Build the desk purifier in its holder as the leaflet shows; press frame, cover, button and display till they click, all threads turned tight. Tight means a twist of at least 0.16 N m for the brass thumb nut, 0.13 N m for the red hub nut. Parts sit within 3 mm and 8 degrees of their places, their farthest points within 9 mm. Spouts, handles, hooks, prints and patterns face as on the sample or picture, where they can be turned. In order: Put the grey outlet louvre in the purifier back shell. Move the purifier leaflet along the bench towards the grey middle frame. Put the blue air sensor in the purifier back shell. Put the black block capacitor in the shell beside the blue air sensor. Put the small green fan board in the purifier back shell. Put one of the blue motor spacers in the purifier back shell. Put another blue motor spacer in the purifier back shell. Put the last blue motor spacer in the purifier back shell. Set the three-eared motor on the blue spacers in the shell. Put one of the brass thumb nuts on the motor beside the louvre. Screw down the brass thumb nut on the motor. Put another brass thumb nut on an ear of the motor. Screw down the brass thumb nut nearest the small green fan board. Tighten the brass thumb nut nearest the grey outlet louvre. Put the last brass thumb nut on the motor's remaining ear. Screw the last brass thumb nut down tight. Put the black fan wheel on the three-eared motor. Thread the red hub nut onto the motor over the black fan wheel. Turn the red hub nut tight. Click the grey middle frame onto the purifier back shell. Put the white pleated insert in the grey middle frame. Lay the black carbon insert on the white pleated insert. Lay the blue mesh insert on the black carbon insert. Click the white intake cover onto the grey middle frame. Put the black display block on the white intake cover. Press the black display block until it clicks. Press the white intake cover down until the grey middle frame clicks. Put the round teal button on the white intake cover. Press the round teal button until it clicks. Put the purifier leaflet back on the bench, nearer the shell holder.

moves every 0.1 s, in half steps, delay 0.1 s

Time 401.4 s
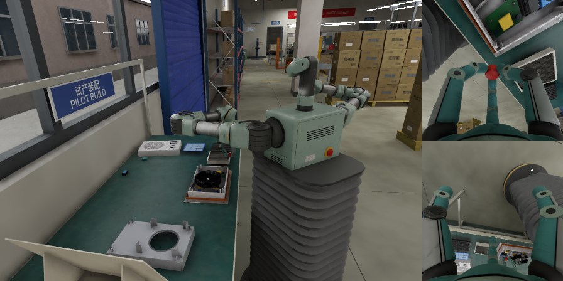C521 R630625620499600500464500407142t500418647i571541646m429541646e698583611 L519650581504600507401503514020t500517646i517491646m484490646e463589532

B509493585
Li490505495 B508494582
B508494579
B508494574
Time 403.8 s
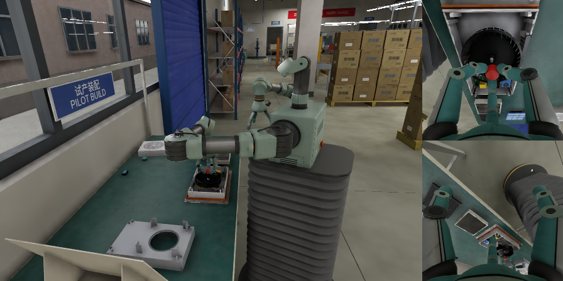C521 R568625631499600500516500401142t500418647i571541646m429541646e631583658 L491652542500600508408503462021t500517646i517490646m484490646e468591470

L501500497
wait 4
L501500497
L501504497496498498500
L501510497494498497500
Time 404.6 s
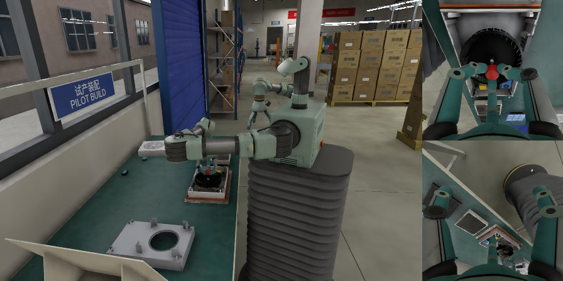C521 R568625631499600500516500401142t500418647i571541646m429541646e631583658 L491654542500600508408503462021t500517646i517490646m484490646e468591470

L501512497491500496500
L502514499492500498500
L502512499492500498500
L503514498492500498500
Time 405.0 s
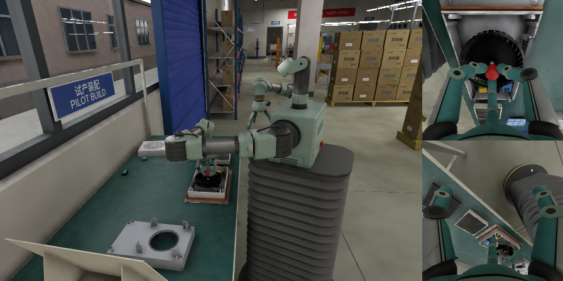C521 R568625631499600500516500401142t500418647i571541646m429541646e631583658 L491655542502600505408503461021t500517646i517490646m484490646e468592472

L502514496494500497500
L501514497t501492496i489505495m508506496
L501512497
L501512497
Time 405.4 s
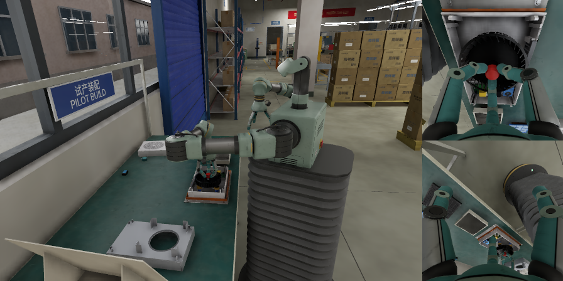C521 R568625631499600500516500401142t500418647i571541646m429541646e631583658 L491658541503600500408503461021t500517646i517490646m484490646e468593474

L501512497
L501514497
L501512497
L501508497
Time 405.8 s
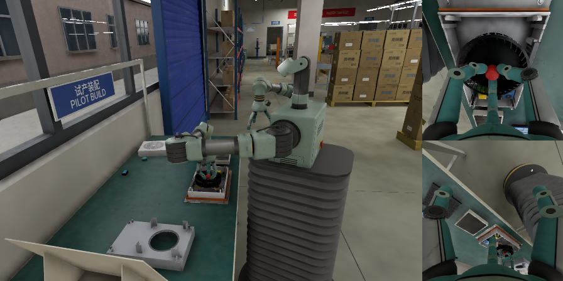C521 R568625631499600500516500401142t500418647i571541646m429541646e631583658 L491661541504600500408503461021t500517646i516490646m483490646e468595475

L501498497t501491496i488507494m511506495
Lt501491496i487507493m512506494
Lt501491496
Lt501491496
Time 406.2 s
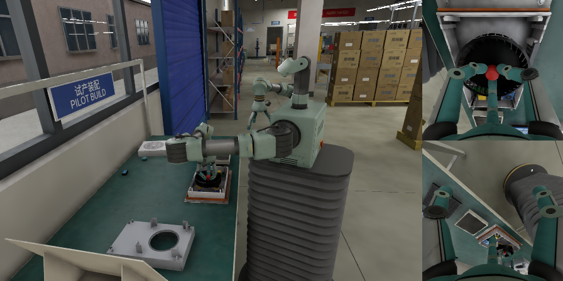C521 R568625631499600500516500401142t500418647i571541646m429541646e631583658 L491661541503600500408503461021t500517645i516490645m483490646e468595474

Lt501491496
hold
L502498499t501493497i490506495m509505496
L502498499499500503500t501494497
L504500500500504507500t501494498m508504497
L504500500501536506500t501494498i491506496
L504500500501578506500t501493497i490506495
